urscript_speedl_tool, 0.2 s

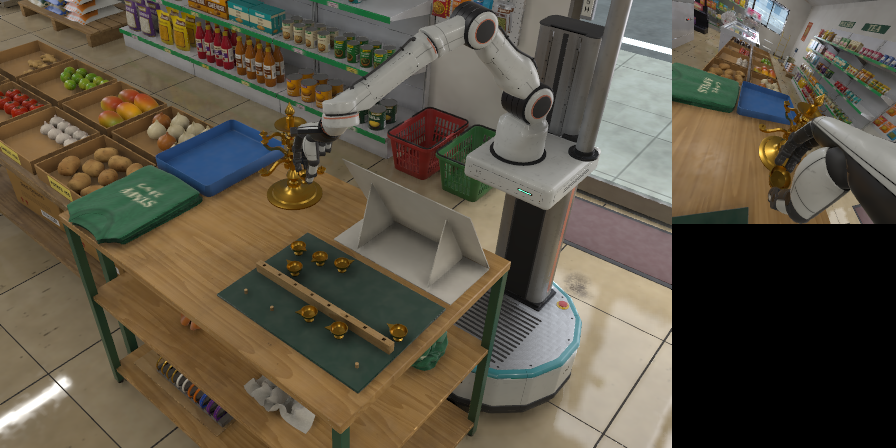R -96 997 1554, -14 99 0, -33 -4 94, 36, tips 22 37 176, 34 95 178, 8 94 178, -14 61 80, -31 59 72. Base. Camera 2041, -1 61 79, 100 1 0

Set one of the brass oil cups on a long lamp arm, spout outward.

speedl(in_tool([-0.104, 0.165, -0.063, -0.01, -0.02, 0.08]), a=5)
rq_move(215)
set_thumb([0.000, 0.000, 0.000])
set_index([0.000, 0.000, 0.000])
set_middle([0.000, 0.000, 0.000])
set_ring([0.000, 0.000, 0.000])
set_little([0.000, 0.000, 0.000])
set_base([0.000, 0.000, 0.00])
